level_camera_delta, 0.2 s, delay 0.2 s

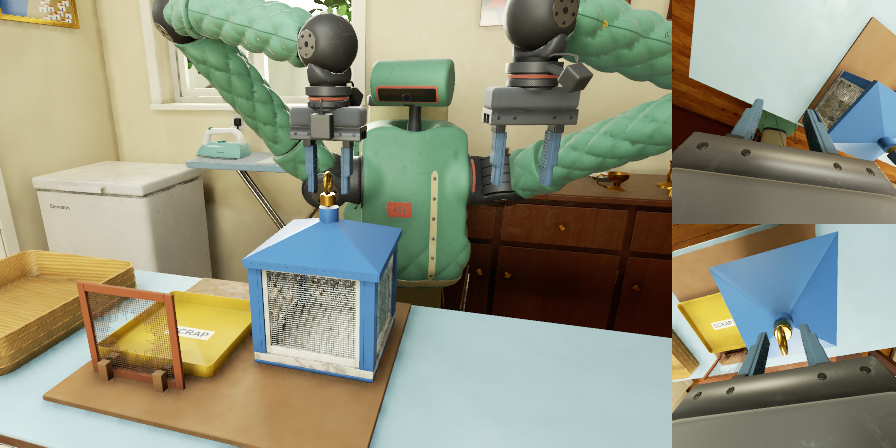R -12 162 714, 0 100 0, 96 0 -27, 44. L 259 133 630, 0 100 0, -100 0 4, 56. Camera 455, 0 30 95, 100 1 0

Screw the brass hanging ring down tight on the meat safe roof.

R522496518500490500500 L500500500
